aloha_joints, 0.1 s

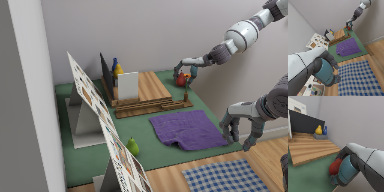R joints 42 67 -58 114 -4 -58 110, 637 -398 34, 35 8 -93, 80 -54 26, 47, tips 21 22 153, 30 90 155, 6 89 154. L joints 96 92 -92 129 91 -41 -18, 487 352 236, 0 0 -100, -64 77 0, 23, tips 22 -36 154, 30 -80 155, 6 -80 154. Torso joints 499. Base. Camera 705 1078 807, 8 -85 -51, -100 -10 1
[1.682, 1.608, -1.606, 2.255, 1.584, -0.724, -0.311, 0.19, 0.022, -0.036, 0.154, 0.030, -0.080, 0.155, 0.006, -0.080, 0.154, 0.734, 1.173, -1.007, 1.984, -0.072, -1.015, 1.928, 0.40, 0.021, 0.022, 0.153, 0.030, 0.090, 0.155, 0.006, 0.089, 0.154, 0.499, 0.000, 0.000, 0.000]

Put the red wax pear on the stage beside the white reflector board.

[1.680, 1.607, -1.608, 2.253, 1.584, -0.722, -0.312, 0.20, 0.022, -0.036, 0.154, 0.030, -0.080, 0.155, 0.006, -0.080, 0.154, 0.766, 1.179, -1.030, 1.991, -0.054, -1.017, 1.920, 0.28, 0.022, 0.030, 0.152, 0.030, 0.084, 0.154, 0.006, 0.087, 0.153, 0.500, 0.000, 0.000, 0.000]
